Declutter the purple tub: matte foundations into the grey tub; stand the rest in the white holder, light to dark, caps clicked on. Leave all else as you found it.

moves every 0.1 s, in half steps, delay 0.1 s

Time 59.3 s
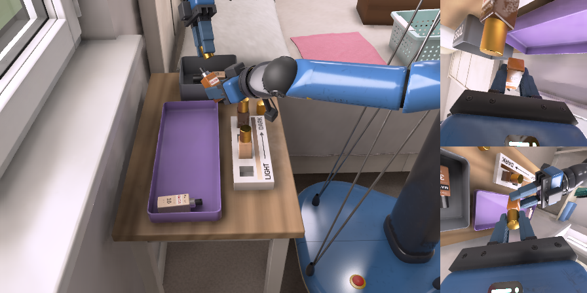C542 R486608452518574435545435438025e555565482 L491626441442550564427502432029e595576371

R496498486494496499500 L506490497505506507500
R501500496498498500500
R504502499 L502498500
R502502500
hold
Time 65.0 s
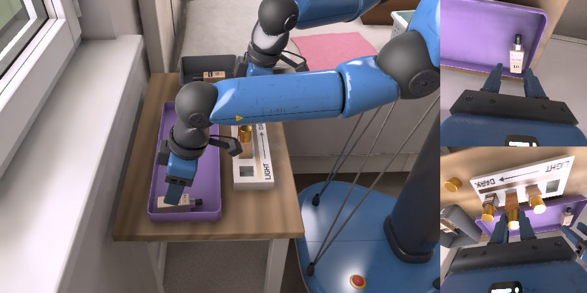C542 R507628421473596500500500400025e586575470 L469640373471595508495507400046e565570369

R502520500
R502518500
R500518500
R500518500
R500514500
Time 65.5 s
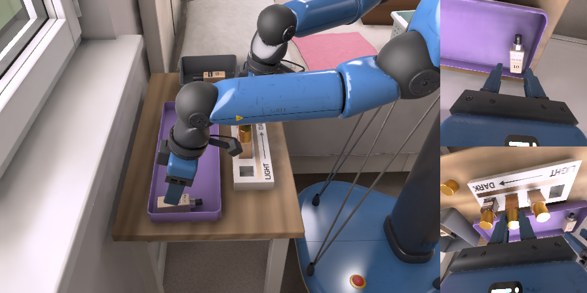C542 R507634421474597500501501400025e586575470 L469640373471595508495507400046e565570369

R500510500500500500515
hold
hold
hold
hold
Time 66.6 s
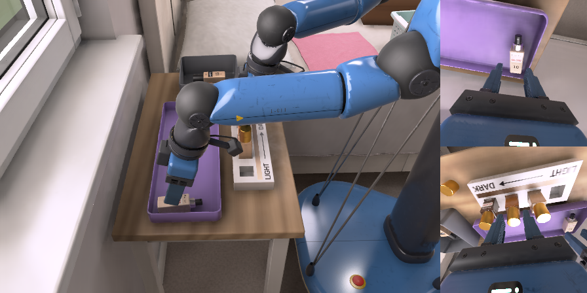C542 R507632421474597500501501400040e586575470 L469641373471595507497507400046e565570369

R508420517 L502498500498494498500
R518428540 L504500499498494498500
R527446565 L504498499498494498500
R531468578500500500500 L504498499498494498500
R535488586 L504498499498496498500
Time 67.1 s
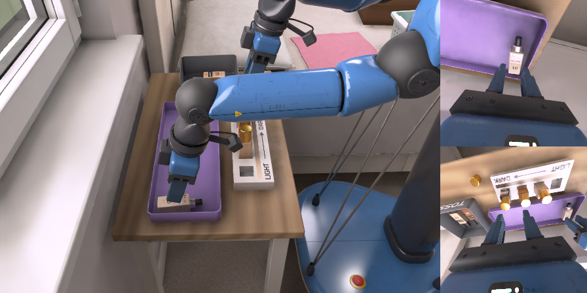C542 R512614432474597500501500400040e591575474 L470640373473596504502504400034e565570370

R534516584 L504500499498496498500
R531540572 L504500499498494498500
R522564555 L504500499497494496500
R516580540 L502500500497496496500
R512582527 L502500500498496498500
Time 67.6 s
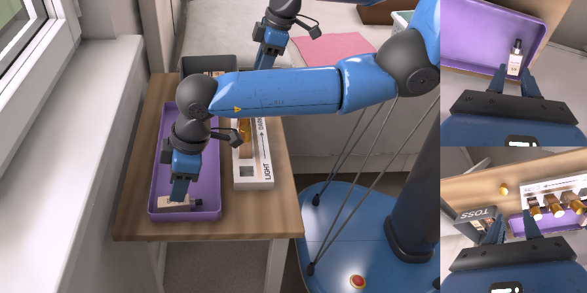C542 R519624452474597500501500400040e607575482 L471640372475597500507502400034e565570371

R509574519 L502500500498494498500
R508556515 L502500500
R505536509 L502498500498498500500
R503520506
hold
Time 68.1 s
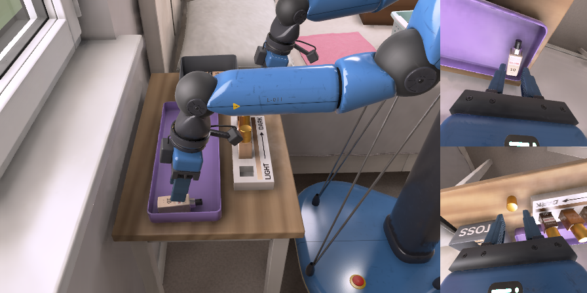C542 R521640456474597500501500400040e611574483 L472640372476597497511500401034e565570371

hold
hold
R500520500 L500520500
R500540502498498500500 L500540500500498498500
R500544502 L500544500
R500540500 L500540500
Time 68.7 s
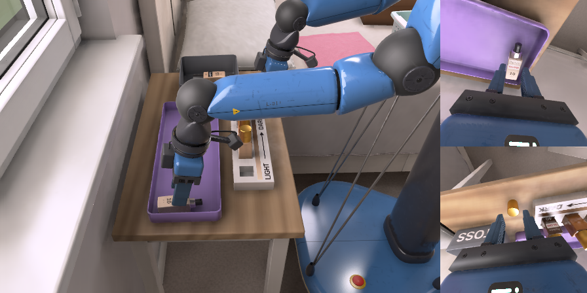C542 R521645456474597499502500400040e611574483 L472645372476597497512500401034e563569371

R500532500 L502534500
R500524500 L500522500
R502512500 L500510500
hold
hold
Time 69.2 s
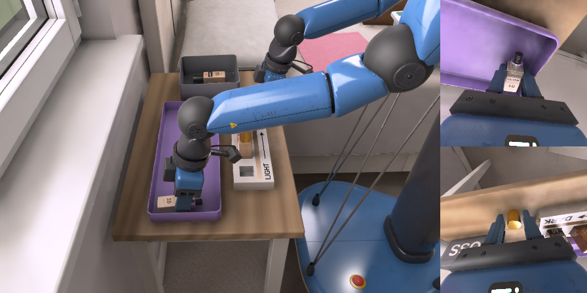C542 R521653456474597499502500400040e609575482 L472653372477597497512500401034e561568371

R500500500500500500460 L500500500500500500466
hold
hold
hold
L500500500
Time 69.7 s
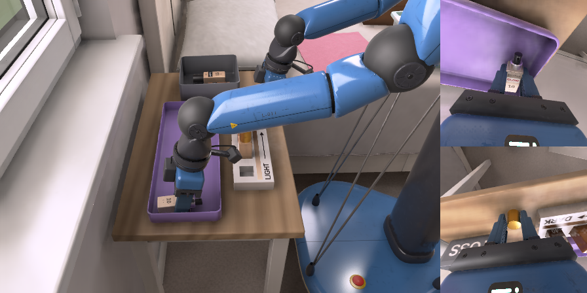C542 R521653456474597499502500400026e609575482 L472653372476597497512500401029e561568371

hold
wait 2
R500484500 L500492500
R502466498498502500500 L500482500502498498500
R504450483490508503500 L502470502505490491500
R503444465483514507500 L509462505510482484500
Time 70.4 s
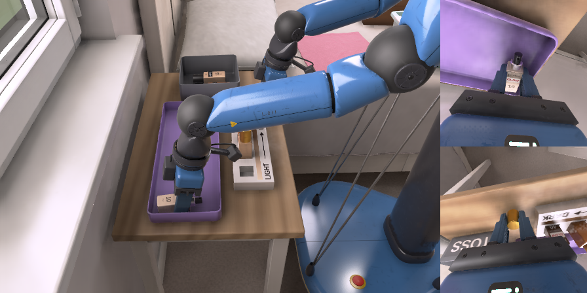C542 R521650456474597499501499400025e610574483 L472651372477597497512500401029e561568371

R507448449479516507500 L516462510513478480500
R510456440477518507500 L522470515513476478500
R506462432477518507500 L527474520513476478500
R502464431477518505500 L532476524513476478500
R496464432477518505500 L532480524513476478500
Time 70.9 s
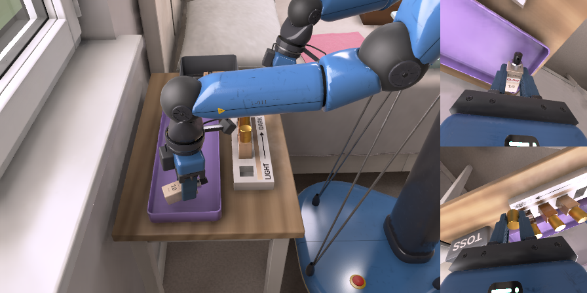C542 R523636442466593485486480403025e614573487 L477642376495600506533507406029e558567371

R488466433477518507500 L532482526513476476500
R480466434477518507500 L534482525513476476500
R471466436475518508500 L534484525513476478500
R463466439477518507500 L534484525513476478500
R461468441477518507500 L534482525513476478500
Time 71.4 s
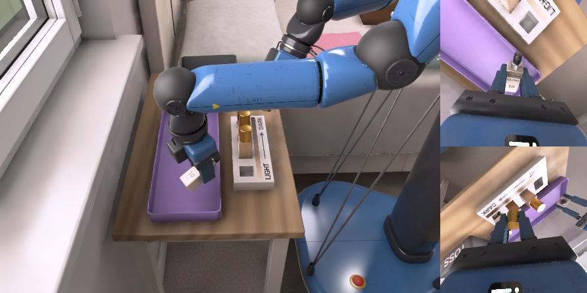C542 R519627423457586472472457414025e609574487 L486637383513597519556508418029e557567371

R458468443477518509500 L532482528513474478500
R454470446477518509500 L532484528513476478500
R458474447477518507500 L530484524513476478500
R463480453479516507500 L527486520513478480500
R471490466485512506500 L521488517510484484500
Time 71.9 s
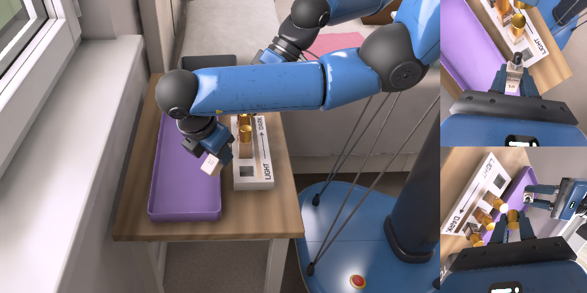C542 R507618407445575463461438432025e600575481 L495633390527589536576504435029e558567370

R483500478488508504500 L514490512506488489500
R492502489 L507494507503492493500
R497502496498502502500
hold
R500502500500500500500
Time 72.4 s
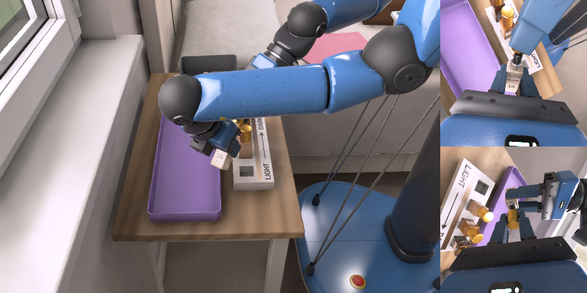C542 R503618401440569460459431441025e597576478 L498631393531585544582500443029e559567369

hold
hold
hold
R495510493
R488520484
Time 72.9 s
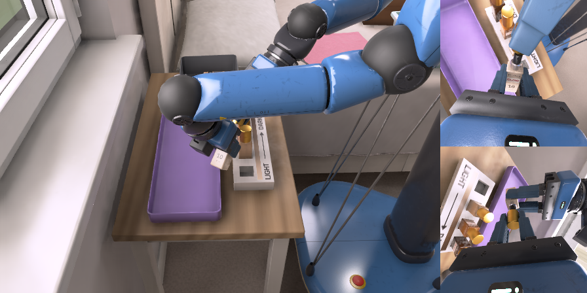C542 R503618401440569460459431441025e597576478 L498631393531585544582500443029e559567369

R488520484
R492516487
R494512489
R495512491
R495510493
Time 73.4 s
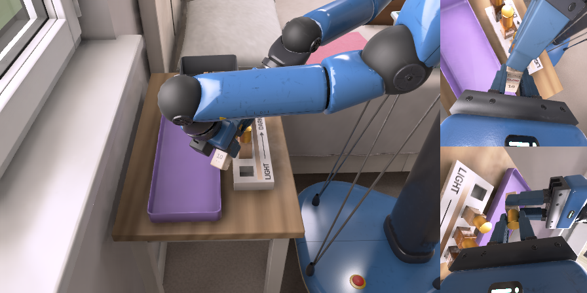C542 R500623397440569460459431441025e593576475 L498631393531585544582500443029e559567369

R495508493
hold
R497504496
R500498500
R503494504
R503494504
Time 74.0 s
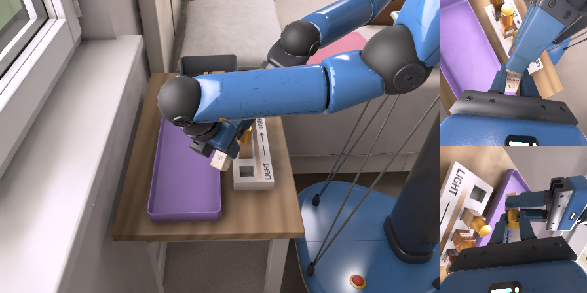C542 R499624396440569460459430441025e593575474 L498631393531585544582500443029e559567369

hold
hold
L500502500500500500517
hold
hold
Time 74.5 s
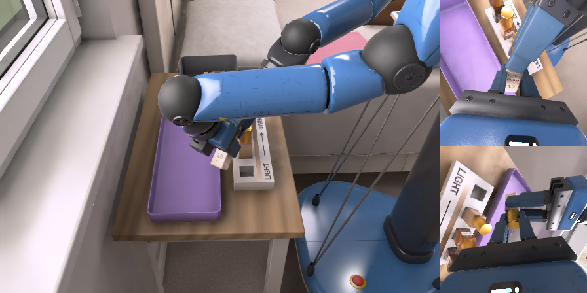C542 R500624397440570460459431441025e593576474 L498631393531584544582500442029e559567369

hold
L500498500
L497494496
L495490491
L492484485496500503500
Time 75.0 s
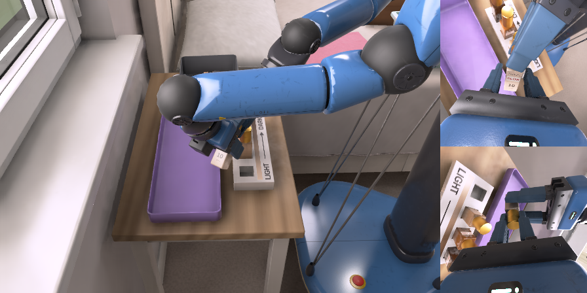C542 R500624397440569460459431441025e593576474 L498630393531584544582500442046e559567369

L487480482493500505500
L487480482491500505500
R502500500502498500500 L487482482491500505500
R506500499510492497500 L487484478491500507500
R508498497519484493500 L488484475493500507500
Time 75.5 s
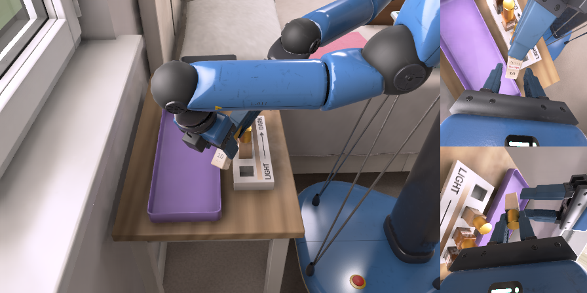C542 R500624397441571461459432439025e593576474 L494625387527589538582500443046e558567369

R509496493523480493500 L492486473493500505500
R511498490525480492500 L492490471491500505500
R513496490525480490500 L494492471491500505500
R513496492525480490500 L496494470491500505500
R513496492527480492500 L496496470491500507500
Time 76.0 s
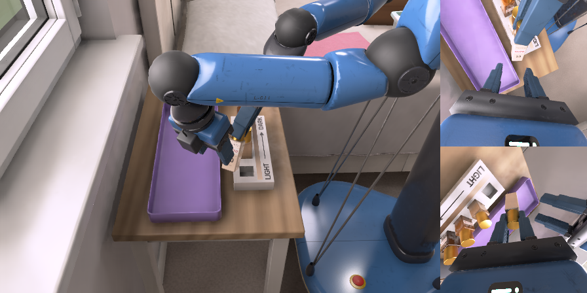C542 R503623395454583469468451419025e588575470 L492622379521593530582500443046e559568367

R513498492527480492500 L496496470493500507500
R513498490525480490500 L498496470493500505500
R513502492525480490500 L498498472491500505500
R509508495525480492500 L497498480493500505500
R506512499525480492500 L498498488
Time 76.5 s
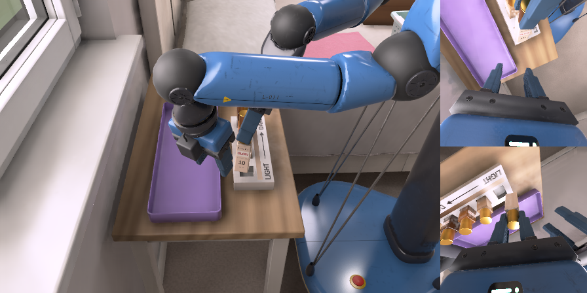C542 R506624393466592483483476404025e581573462 L491622371516596523582500443046e561568366

R505512503525482490500 L499500494498500500500
R505512503523482493500 L500500498
R503508504518484495500
R503506504514490496500
R500502500508496497500
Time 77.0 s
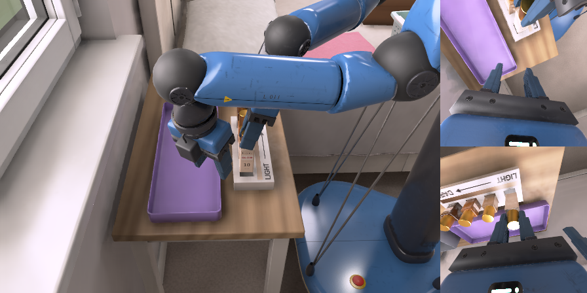C542 R507627393473596498499498400025e576570455 L491622370515596522582500443046e561568366

hold
hold
hold
R502508502
R502518502500502500500
R502522500
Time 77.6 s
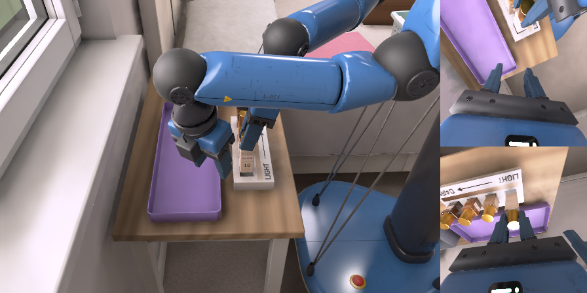C542 R507628393474597500500500400025e575570453 L491622370515596521582500443046e561568366

R500518500
R500518500
R500518500
R500514500
R500510500500500500515
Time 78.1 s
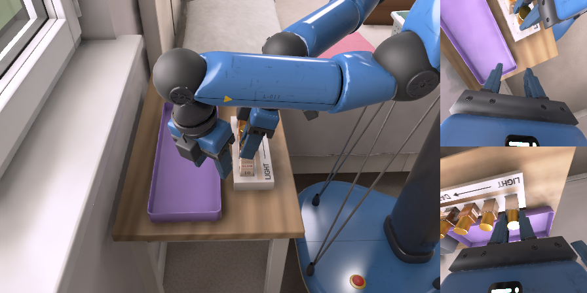C542 R507634393474597500499500400025e575570453 L491622370515596522582500443046e561568366

hold
hold
hold
hold
hold
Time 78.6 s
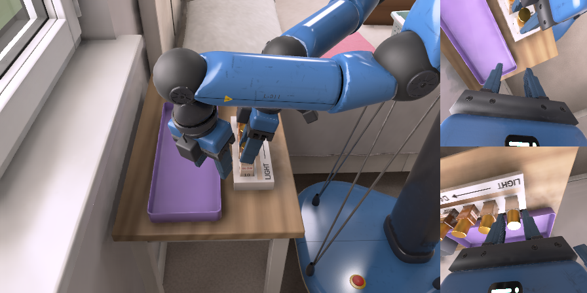C542 R507636393474597500499500400040e575569453 L491622370515596522582500443046e561568366

hold
hold
R500480500 L500500500500500500540
R500460500 L500500500500500500540
R501440506 L500498500500500500540
R500426512 L500498500500500500540
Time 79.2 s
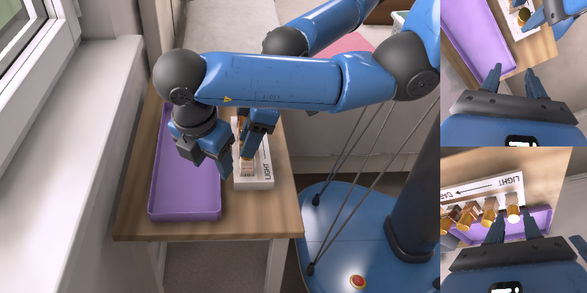C542 R507630394474597500499500400040e575570453 L491622370515596522582500443058e561568366

R500426516 L500498500500500502529
R501436518500500500540 L502500500
R500452516500500500540
R500466512500500500540
R499482506502500500540
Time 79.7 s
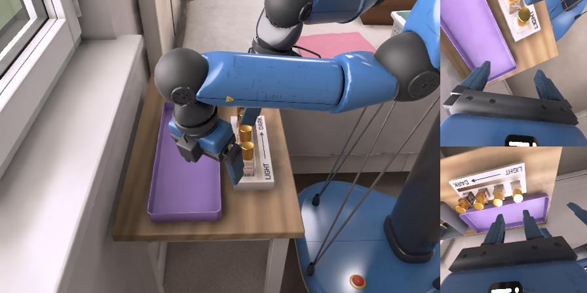C542 R507612398474596500499499400041e576570456 L491622370514597522582501443094e562569366

R500492502502500500540
R500498500500500500531
hold
hold
hold
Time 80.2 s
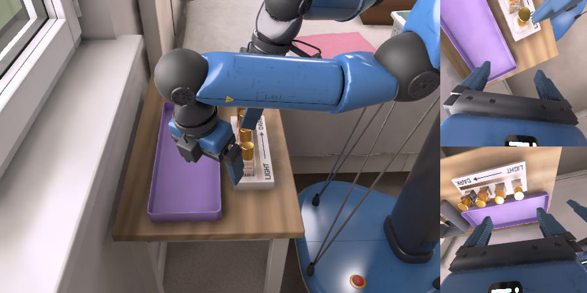C542 R507611398474597500499500400094e576570456 L491622370514597522582501443094e562569366

hold
hold
hold
hold
hold
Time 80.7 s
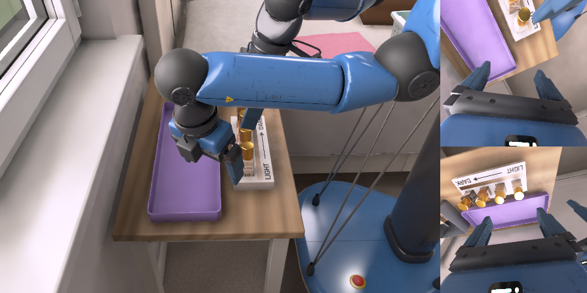C542 R507611398474597500499500400094e576570456 L491622370514597522582501443094e562569366

hold
hold
hold
hold
hold
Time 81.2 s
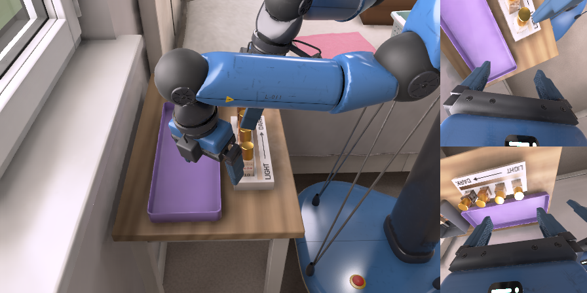C542 R507611398474597500499500400094e576570456 L491622370514597522582501443094e562569366

done
